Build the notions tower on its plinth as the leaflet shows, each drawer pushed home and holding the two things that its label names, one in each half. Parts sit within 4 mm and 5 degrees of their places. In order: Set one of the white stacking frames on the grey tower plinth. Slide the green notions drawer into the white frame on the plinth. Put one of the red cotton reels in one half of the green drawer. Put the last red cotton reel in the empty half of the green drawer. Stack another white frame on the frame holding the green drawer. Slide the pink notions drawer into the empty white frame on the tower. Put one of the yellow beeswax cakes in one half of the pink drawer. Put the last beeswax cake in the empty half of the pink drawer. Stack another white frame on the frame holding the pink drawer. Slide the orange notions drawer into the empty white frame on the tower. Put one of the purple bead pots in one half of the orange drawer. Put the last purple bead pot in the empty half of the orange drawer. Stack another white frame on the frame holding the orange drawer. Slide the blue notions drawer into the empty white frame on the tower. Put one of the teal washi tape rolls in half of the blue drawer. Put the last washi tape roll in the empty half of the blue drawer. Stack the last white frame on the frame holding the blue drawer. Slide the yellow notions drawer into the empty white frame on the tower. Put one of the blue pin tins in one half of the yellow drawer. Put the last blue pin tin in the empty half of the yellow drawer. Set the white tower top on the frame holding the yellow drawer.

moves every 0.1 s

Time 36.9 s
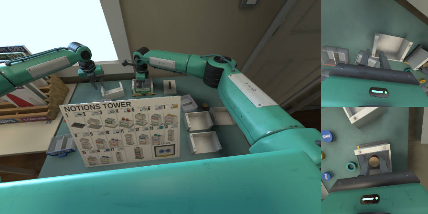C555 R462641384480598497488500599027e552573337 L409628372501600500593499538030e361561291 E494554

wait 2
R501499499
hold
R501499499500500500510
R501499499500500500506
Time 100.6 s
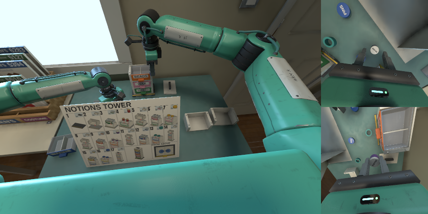C555 R485599371500600499488501599029e574554338 L444637335515598486430501428050e360567290 E494554

R483488526
R484495523
R487501520
R489503517
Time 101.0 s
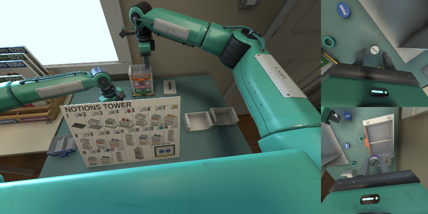C555 R478598381501600499488502599029e562552339 L444637335515598486430501428050e360567290 E494554

R490503513
R492502511
R495501508
R497500504
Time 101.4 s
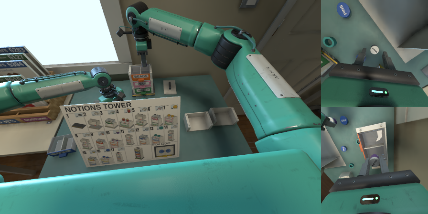C555 R475599386500600499488501599029e555552338 L444637335515598486430501428050e360567290 E494554

R500500501501500500500
R501499500
hold
hold
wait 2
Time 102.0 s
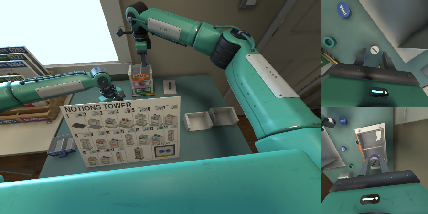C555 R474599386501600499488501599029e554552338 L444637335515598486430501428050e360567290 E494554

R502499498
L502499500
R502499499
hold
hold
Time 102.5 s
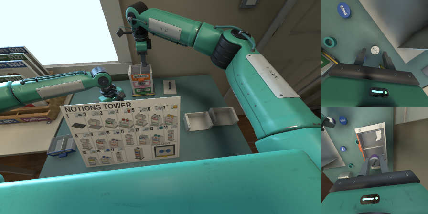C555 R475599386501600499488501599029e554552338 L445637335515598486430501428050e361567290 E494554

hold
R501501499
R501504499
R501510499501500501500
R501515499
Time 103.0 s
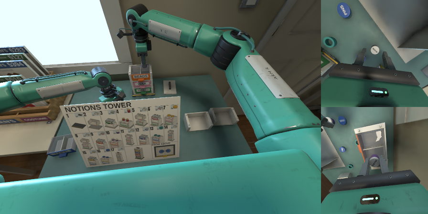C555 R474601386500600500488500599029e555553339 L445637335515598486430501428050e361567290 E494554

R501517499 L501503499
R500518499 L500508498
R500518498 L500513498
R501517498 L500516498
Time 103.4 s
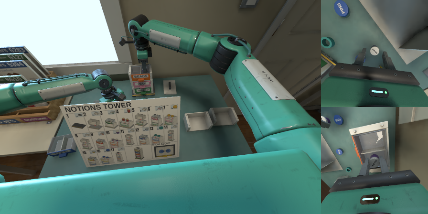C555 R474610386500600500488500599029e555558339 L444641335515598486430501428050e361569290 E494554

R502513499 L501516499
R502509499 L501513499e503505503
R501506499 L501509499e502501503
R500503499 L501504499
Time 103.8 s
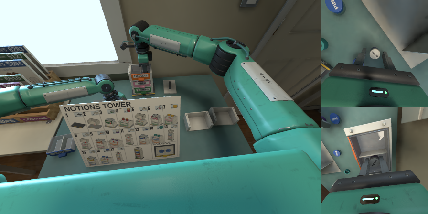C555 R474614386500600500488500599029e556560339 L444646335515598486430501428050e361570290 E494554

hold
R501501499
hold
hold
R501499499
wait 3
